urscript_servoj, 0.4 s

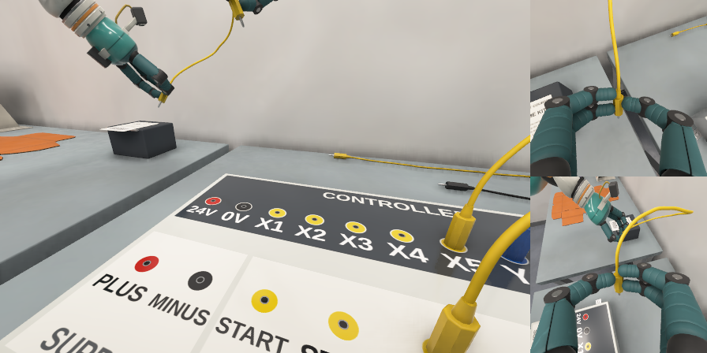R joints 110 56 -62 103 85 -53 110, 568 47 1084, 41 66 -63, 85 -53 0, 5, tips 0 -13 130, 12 8 130, -12 12 131. L joints 86 64 -49 78 96 -58 70, 693 204 958, 46 -51 -73, -74 -67 1, 6, tips 0 12 129, 12 -10 131, -12 -12 131. Torso joints 416. Base. Head 0 23. Camera 193 0 982, 92 0 -39, 0 -100 0
servoj([1.9138, 0.9760, -1.0797, 1.8053, 1.4820, -0.9192, 1.9167]) # right
rq_move(245) # right
set_thumb([0.000, -0.013, 0.130]) # right
set_index([0.012, 0.008, 0.130]) # right
set_middle([-0.012, 0.012, 0.131]) # right
servoj([1.5013, 1.1244, -0.8565, 1.3566, 1.6799, -1.0074, 1.2261]) # left
rq_move(243) # left
set_thumb([0.000, 0.012, 0.129]) # left
set_index([0.012, -0.010, 0.131]) # left
set_middle([-0.012, -0.012, 0.131]) # left
set_torso([0.416])
set_base([0.000, 0.000, 0.0000])
set_head([0.0007, 0.4010])

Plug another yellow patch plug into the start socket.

servoj([1.8988, 0.9764, -1.0689, 1.8198, 1.4600, -0.8841, 1.9281]) # right
rq_move(255) # right
set_thumb([0.000, 0.006, 0.116]) # right
set_index([0.012, -0.006, 0.122]) # right
set_middle([-0.012, -0.006, 0.121]) # right
rq_move(255) # left
set_thumb([0.000, -0.006, 0.116]) # left
set_index([0.012, 0.005, 0.121]) # left
set_middle([-0.012, 0.005, 0.121]) # left
